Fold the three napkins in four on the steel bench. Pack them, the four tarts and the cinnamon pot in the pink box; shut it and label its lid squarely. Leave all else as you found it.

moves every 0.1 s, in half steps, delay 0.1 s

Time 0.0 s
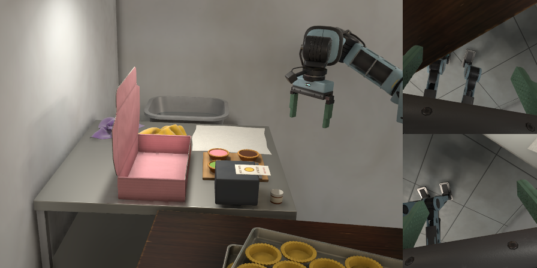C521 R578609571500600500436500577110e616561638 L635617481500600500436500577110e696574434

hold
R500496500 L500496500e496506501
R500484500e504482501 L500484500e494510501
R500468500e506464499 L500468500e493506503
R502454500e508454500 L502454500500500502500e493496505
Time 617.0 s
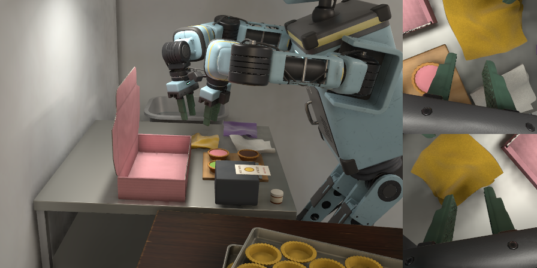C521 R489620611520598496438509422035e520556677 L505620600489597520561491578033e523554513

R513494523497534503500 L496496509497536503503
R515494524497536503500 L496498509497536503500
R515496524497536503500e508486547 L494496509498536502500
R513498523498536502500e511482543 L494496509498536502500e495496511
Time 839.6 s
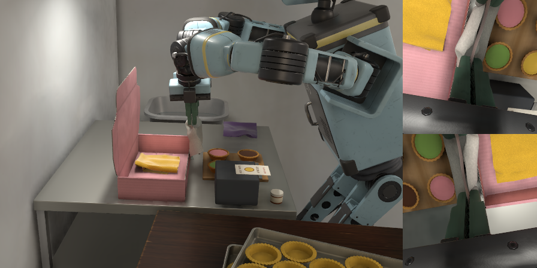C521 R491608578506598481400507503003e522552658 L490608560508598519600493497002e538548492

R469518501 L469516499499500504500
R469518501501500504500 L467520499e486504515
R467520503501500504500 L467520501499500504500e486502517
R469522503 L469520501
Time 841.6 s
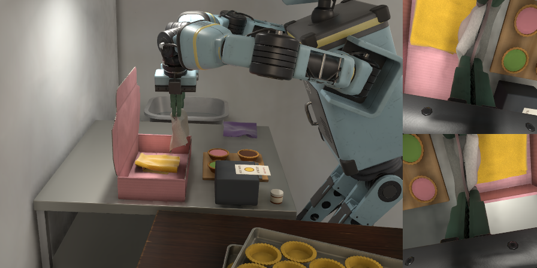C521 R481601580501598481400502503003e523550654 L480601561503598520600498497002e534546497

R502482517502500502500 L503482515500500502500
R500492527 L501492525
R498494538500500502500 L498494538500500502500
R497496551499500504500 L497496549499500504500
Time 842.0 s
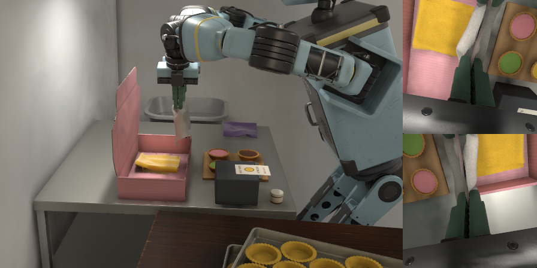C521 R482598584500598482400500503003e523547659 L480597566501598519600499497002e534543498

R499496561 L497496559
R498496567502500502500e499488567 L498496565501500504500e479484540
R497496571501500504500e502488566 L497498569501500504500
R497496569501500504500e506490567 L495498569499500506500
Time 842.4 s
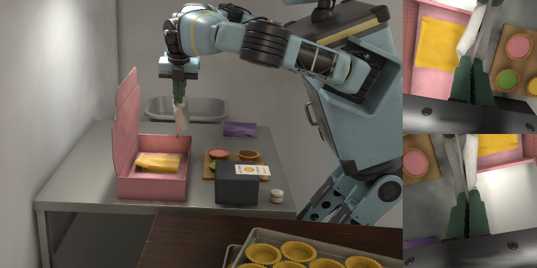C521 R481597599496598481400497503003e522544676 L480596580498598520600502497002e529540508

R496500567501500504500e508496565 L496500567499500506500
R494498564501500504500e510492557 L494498562501500506500
R495504560501500504500e510500556 L493504558501500506500
R492506556501500506500e511500552 L490508555500500508500
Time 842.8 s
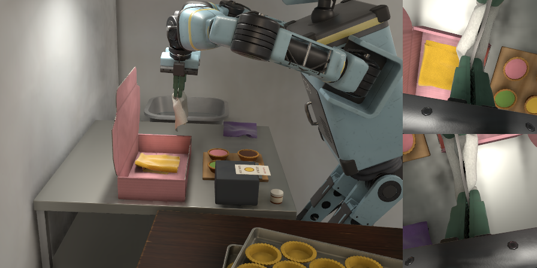C521 R481597611493598481400494503003e524544686 L479596593495598520600506497002e526539516

R488514557502500509500e512506550 L486514556500500508500
R485518560502500511500e513508552 L485520558500500510500
R484522562501500513500 L483522560501500513500
R483524560501500513500 L481524557501500513500
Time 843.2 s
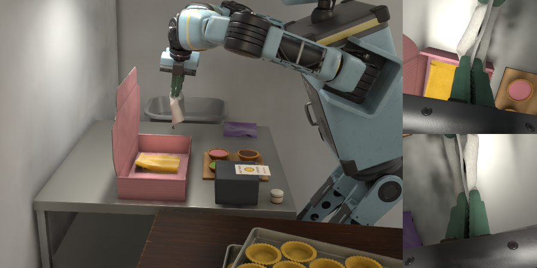C521 R478601625485597482401486503003e527545700 L476600607487597520599514497002e522539528

R482526555502500511500 L480526553499500512500
R480526553502500511500 L481528549499500512500
R483526548502500511500 L482528545499500512500
R485522540500500510500e514504530 L484524537500500510500
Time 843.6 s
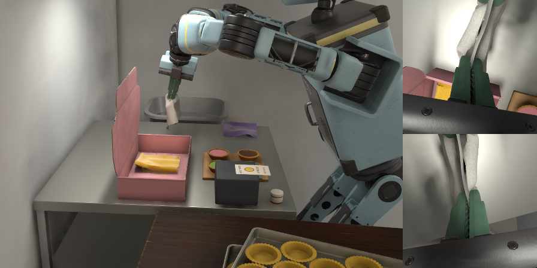C521 R474606636478596483403478503003e530549709 L473606618479596520598522497002e519542538

R489518530500500508500e511504523 L488518528500498508500
R491512523 L492514519501500506500
R495508511502500502500 L494508509
hold
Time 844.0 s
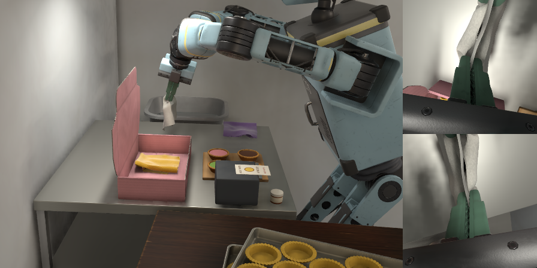C521 R473609641474595482403474503003e532550713 L471609623475595521597526497002e518543542

hold
hold
hold
hold
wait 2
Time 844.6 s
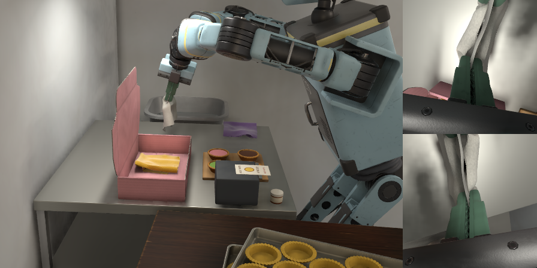C521 R472609641474595483404474502003e532550713 L471609623475595521596526497002e518544542

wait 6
R500508502501502506500 L498508498499498506500
R500516502500502510500 L498516498499498512500e503490497
R500522500501500515500 L500522498500500516500e501488494
R502524500502500519500 L503524497500500518500
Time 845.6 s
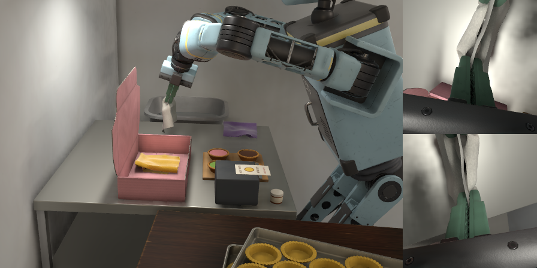C521 R472611641469593483405469503003e532551714 L471611623470593521595532497002e519543542

R504524499502500519500 L505526495500500516500
R506522499501500515500 L507524497499500514500
R510520500499500512500 L509520498499500514500
R514516501499500512500 L513516497499498512500
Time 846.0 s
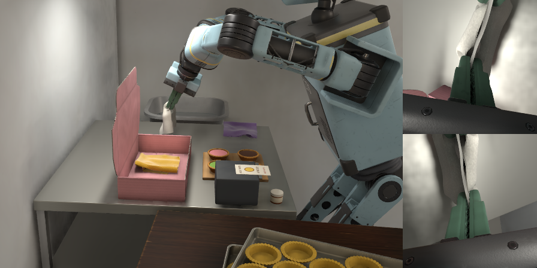C521 R474616641458589484410457502003e533552716 L472616623459589522591542497002e519542541

R518514500502500511500 L517514496500498510500
R523512499502500509500 L521514496500500510500
R525512499500502508500e506500510 L523514497500500508500
R527512500501502506500 L526512495499500506500
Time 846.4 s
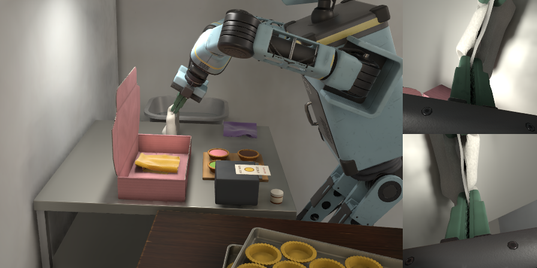C521 R478619641451586484413451502003e535554718 L476619623452585522587549497002e519541541

R527512500501500504500 L528512496499500504500e502494500
R527514500 L526514495499500504500e502494502
R525514499500500502500 L525516497
R523512499 L523514497
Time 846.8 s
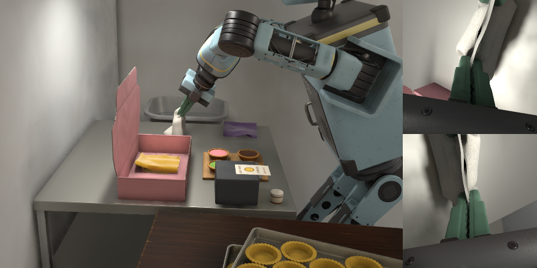C521 R484622641449584484414448502003e536555720 L482621622450584522585552497002e519540541

R523516499 L523518497
R523514499 L523516497
R522516501 L525516497
R522516501 L523516497
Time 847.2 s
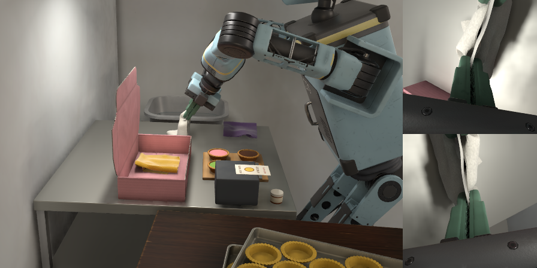C521 R489625640448584483415448502003e536558721 L488625622450584522585552497002e519542541

R523516499 L523518497
R523516499 L523518497
R523516499 L523516497
R523516499 L523518497
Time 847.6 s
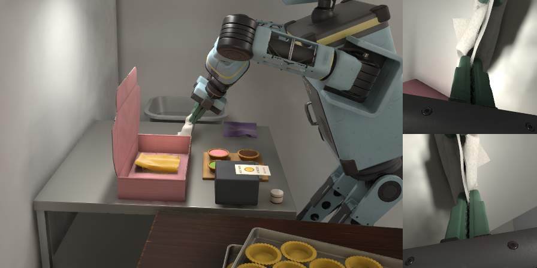C521 R494628640448584483415448502003e536559722 L492628622450584522585552497002e519543542

R523518499500500498500 L523520497498498498500e498504508
R522520501 L523520497
R522518501500500498500 L521518496498500498500
R521520498501502496500e495504495 L521520496499500496500
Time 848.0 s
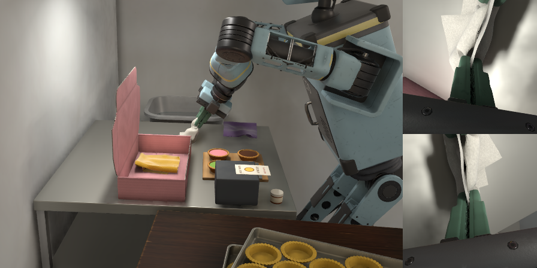C521 R499632640449584483414449502003e536562722 L497631622451584522586551498002e518544543

R521518498501502496500 L521520496
R520518500501500496500 L521520496501500496500
R520518500501500496500 L519518498499500496500
R518518500501500496500 L519518496
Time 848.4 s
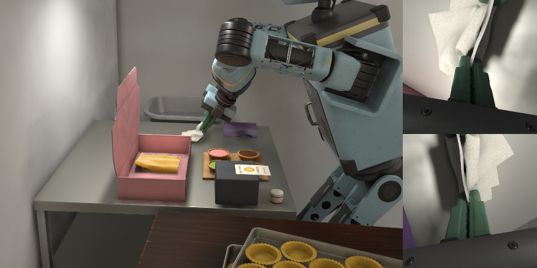C521 R503636640451586483413451502003e536563722 L501635621453585522587549497002e517547543

R518518500501500496500 L521520496499500496500
R521518498501500496500 L521520496
R521518498501500496500 L519518496499500496500
R518516500501500496500 L517516498499498496500
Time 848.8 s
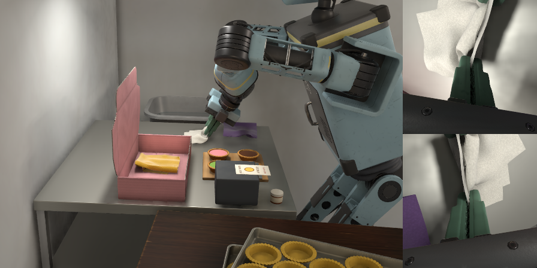C521 R507639640454587484412453502003e536566721 L506639621455587522588547497002e517550544

R512512501499500496500 L513512497499498496500
R508510500 L511510498
L507508497
R502502500
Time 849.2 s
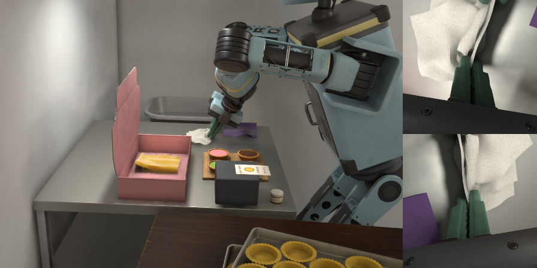C521 R510642639456588483411455502003e536568722 L508641621457587522589545498002e517551545

hold
hold
R502500500502502498510 L501502496498500498510
R502500500502502498516 L503502497498500498516
R502498498500500500500
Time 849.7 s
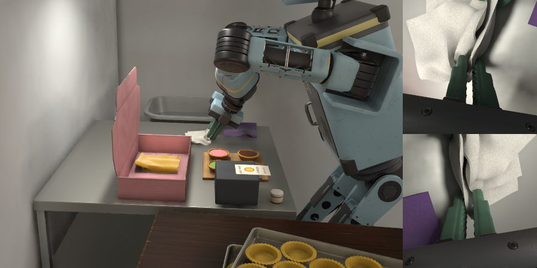C521 R510642640456588484410456503017e536568721 L508641621457588521590544498016e516552545

R502498498500500500503 L506500501500500500503
R504498499 L506498501e501492504
R504498499500500500503 L506498499
R504496499 L504496499
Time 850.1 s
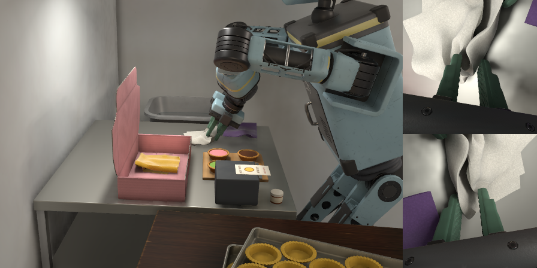C521 R511641640456588484410456503025e536568721 L509641621457588521590544497021e517551545

R504496499 L504494499500500500503
R506490499 L504488501
R506482499501500496500 L506484501500500498500
R506474499499500494500 L508476500499500494500
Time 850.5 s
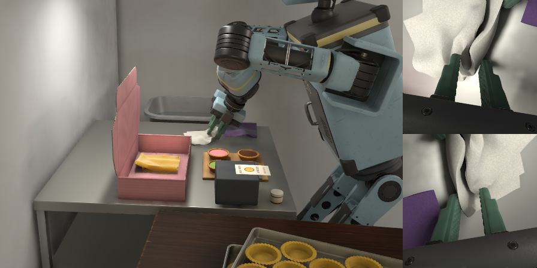C521 R512639639457589484410457503025e536566721 L510638621458588522590544497024e517549545

R506470499500500492500 L508472500500500492500
R506472499500500490500e502468502 L506472499500500490500
R506478501500498490503 L504474499498502489503
R503482505502494490500 L500480498496506491500
